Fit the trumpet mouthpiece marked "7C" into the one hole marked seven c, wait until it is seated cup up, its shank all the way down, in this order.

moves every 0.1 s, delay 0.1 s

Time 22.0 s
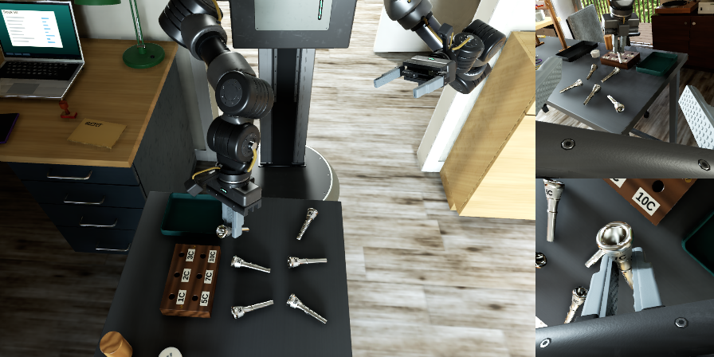C550 R477670359491593465425517564014e459593439 L569631429415507448454537580110e652671501

R483494483486493511500
R484495483486492511500
R484496485486492511500e482501499
R484497486486492512500e482506498
R485499486485493512500e483509498
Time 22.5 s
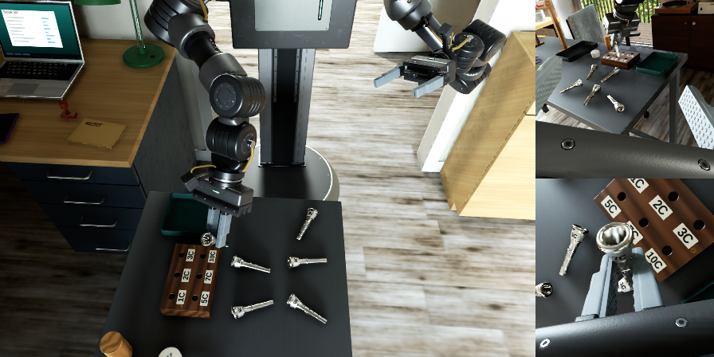C550 R469668351479579442414514550014e451593439 L569631429415507448454537581110e652671500

R487500486485493512500e485510498
R488501488486493512500e484513498
R490500490486493511500e483512499
R490502492486493511500e484513499
R492504493487493510500e484515499
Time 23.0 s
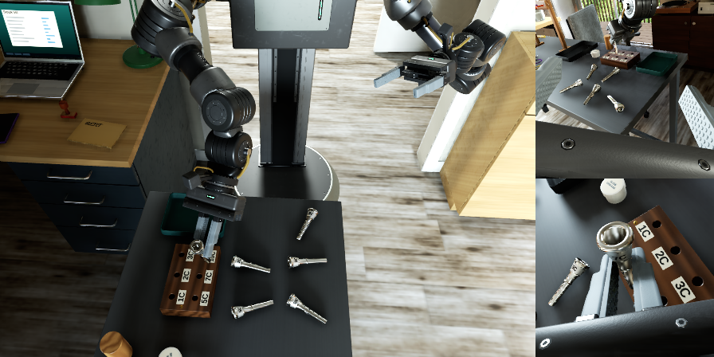C550 R463669345473558423407506537014e443599438 L569631429415507448454537581110e652671500

R493505494489494509500e486515499
R494508495492496506500e490514499
R495508496495498504500
R498507498
R500502500499499501500
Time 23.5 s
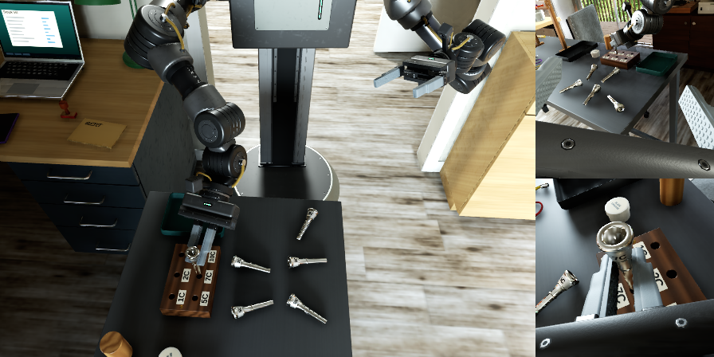C550 R460672343473546415405500531014e439605438 L569631429415507448454537581110e652671501

hold
hold
hold
R500500500
R500502499e498505500
R500503499e496508500
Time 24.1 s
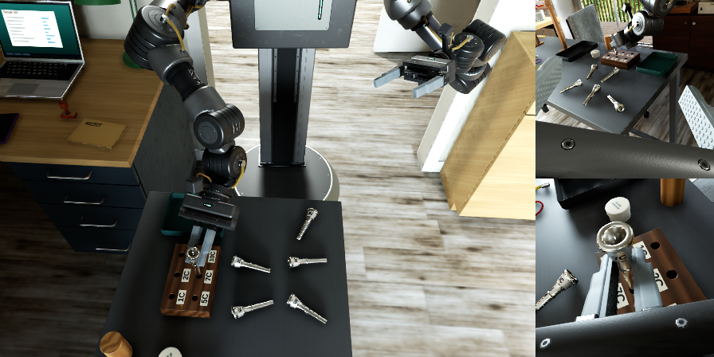C550 R460673343473545415405500530014e439605438 L569631429415507448454537580110e652671501

R499504500500500499500e494508500
R499503500e496505499
R500503500e497505500
R501504500e501503500
R500506501e501503500
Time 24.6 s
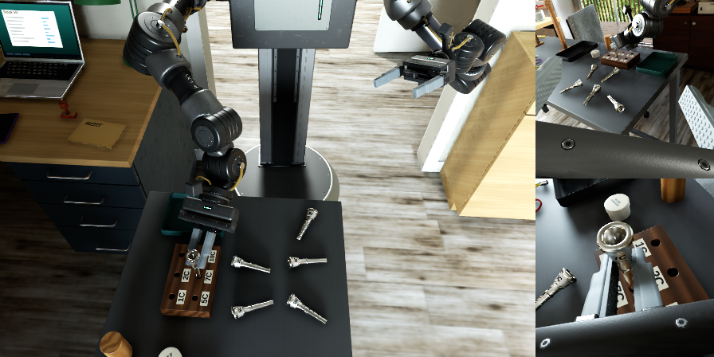C550 R460675343474546415405501530014e437609438 L569631429415507448454537580110e652671500

R500506501e501503500
R500506501e501504499
R500505500e500505500
R500505500e500505499
R500506500e501505499
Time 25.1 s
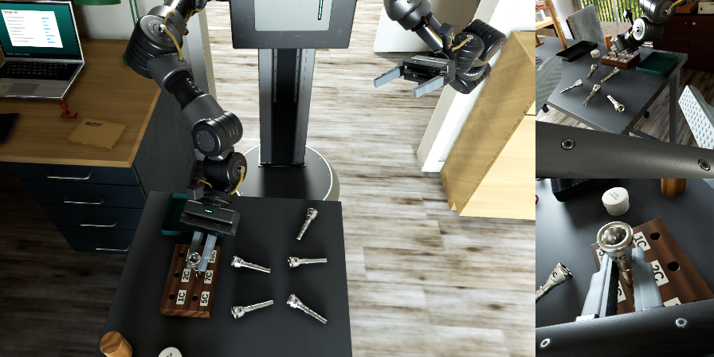C550 R460678343474546415405501530014e438611438 L569631429415507448454537580110e652671500

R500506500
R501505500
R500505501
R500504501
R499504500
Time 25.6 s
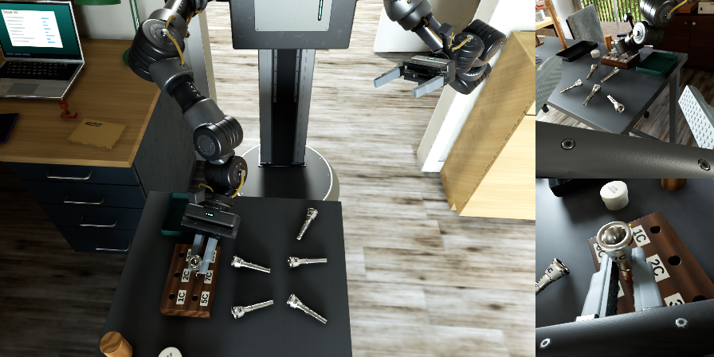C550 R460681343474546415405501530014e438612438 L569631429415507448454537580110e652671500

R500503500
R500502500
R500501501
hold
R500502500
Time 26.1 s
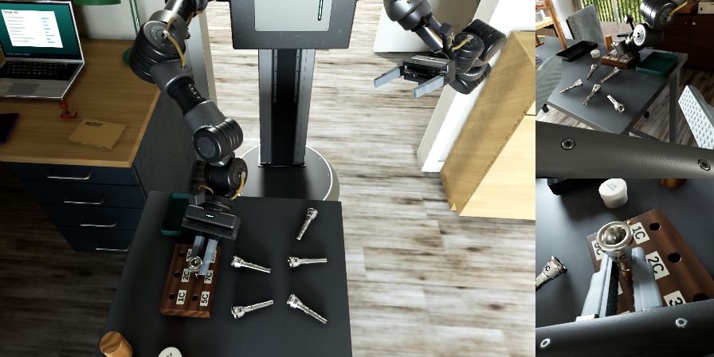C550 R460681343474545415405501530014e439613438 L569631429415507448454537580110e652671500

hold
hold
hold
R500500500500500500500
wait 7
R500500500500500500536
hold
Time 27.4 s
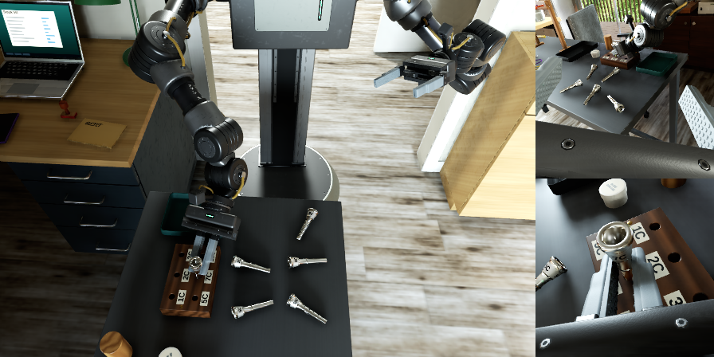C550 R460681343473545415405500530014e439613438 L569631429415507448454537580110e652671500

hold
hold
hold
hold
R500498501
R501494506
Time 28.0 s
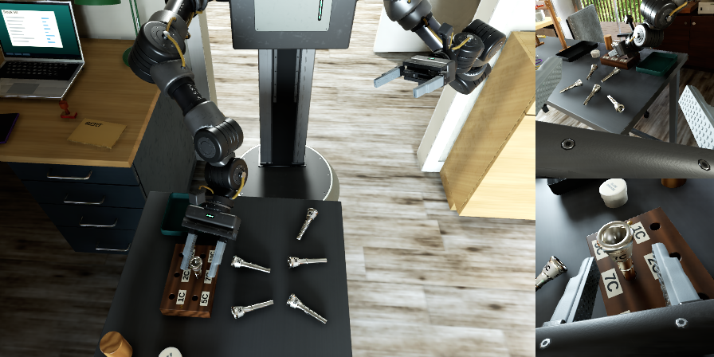C550 R460682343473545415405500530050e439613438 L569631429415507448454537580110e652671500

R503488512
R505480520501500500500
R508471526
R509464531
R510463533
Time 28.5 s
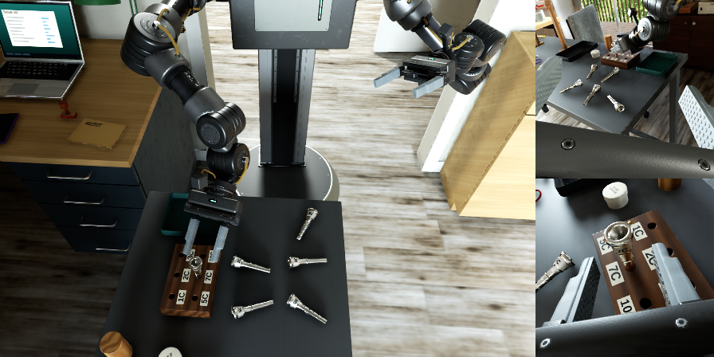C550 R463672352474546415405500530050e434605439 L569631429415507448454537581110e652671500

R509466529
R507472524e503481502
R504482516
R503489509
hold
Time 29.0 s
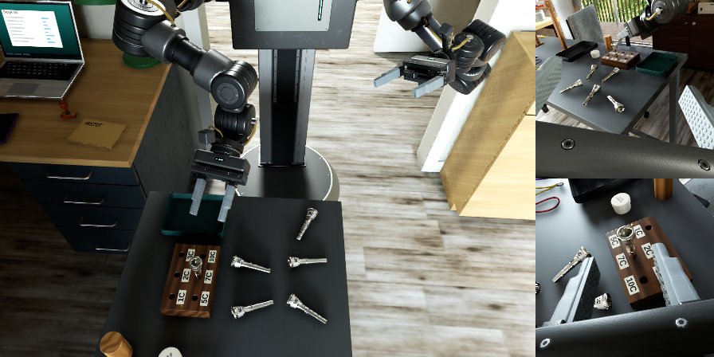C550 R467659364474546415404500530050e433597440 L569631429415507448454537581110e652671500

hold
hold
R500500501
hold
hold
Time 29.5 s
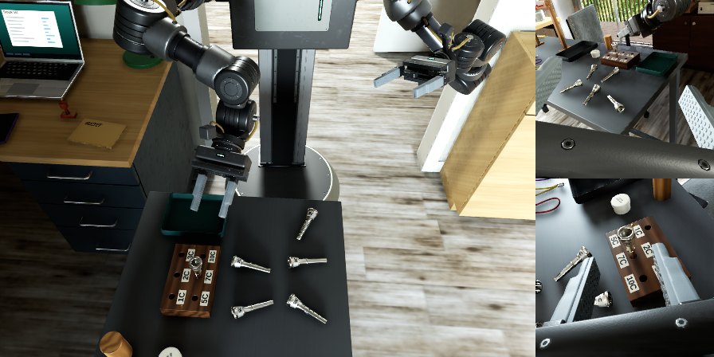C550 R467658364473546415405500530050e434597440 L569631429415507448454537580110e652671500

hold
hold
hold
hold
hold
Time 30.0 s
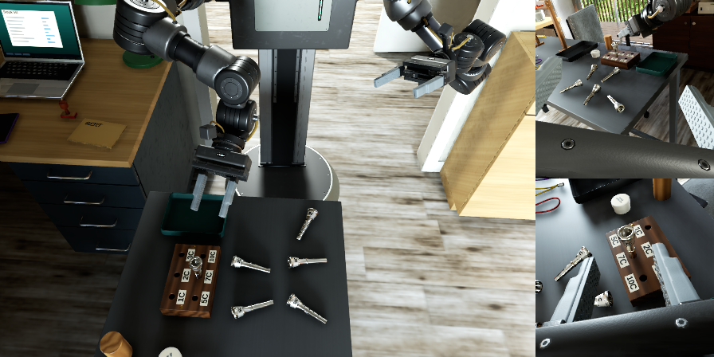C550 R467658364473546415405500530050e434597440 L569631429415507448454537580110e652671500

hold
hold
hold
hold
hold
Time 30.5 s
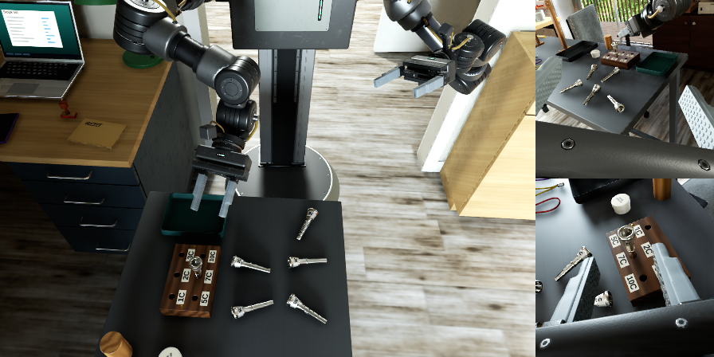C550 R467658364473546415405500530050e434597440 L569631429415507448454537580110e652671500

done
